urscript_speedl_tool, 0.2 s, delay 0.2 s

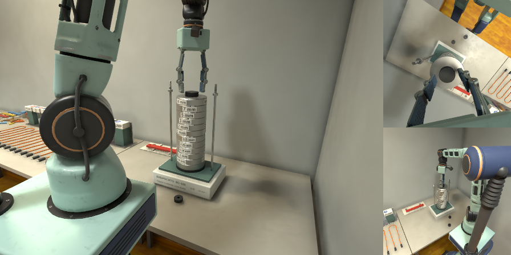R 3 87 740, -1 100 1, -94 0 -33, 65. Base. Camera 465, 0 31 95, 100 -2 0

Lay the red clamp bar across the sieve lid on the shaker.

speedl(in_tool([-0.187, -0.025, 0.020, -0.03, 0.01, 0.90]), a=5)
rq_move(154)
set_base([0.000, 0.000, 0.00])
